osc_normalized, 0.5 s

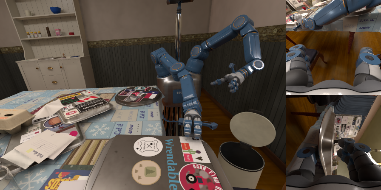R 841 -223 780, 92 -40 -2, 2 0 100, 19, tips 0 -22 116, 15 20 117, -15 20 117. L 494 101 823, 17 -91 -38, -98 -13 -12, 115, tips 0 72 116, 15 -71 117, -15 -71 117. Camera 1192 -394 1092, -92 5 -38, 8 99 -6

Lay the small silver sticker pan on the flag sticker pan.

[0.002, -0.003, -0.002, 0.000, 0.000, 0.000, 0.86, 0.000, 0.037, 0.000, 0.000, -0.023, -0.001, 0.000, -0.037, -0.002, 0.000, 0.000, 0.000, 0.000, 0.000, 0.000, -1.00, 0.000, 0.000, 0.000, 0.000, 0.000, 0.000, 0.000, 0.000, 0.000]
